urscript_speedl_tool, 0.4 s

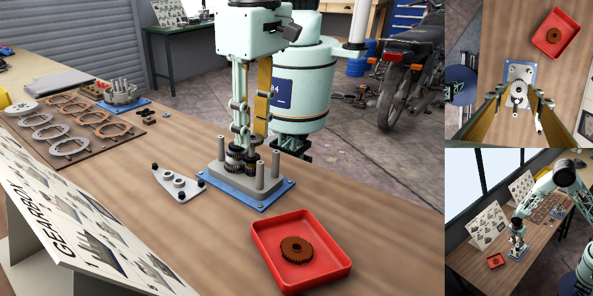R 52 288 559, 0 100 0, -69 0 -72, 46. Base. Camera 1245, -2 50 86, 100 3 0

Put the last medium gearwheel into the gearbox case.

speedl(in_tool([0.000, 0.001, 0.018, 0.00, 0.00, 0.00]), a=5)
rq_move(202)
set_base([0.000, 0.000, 0.000])
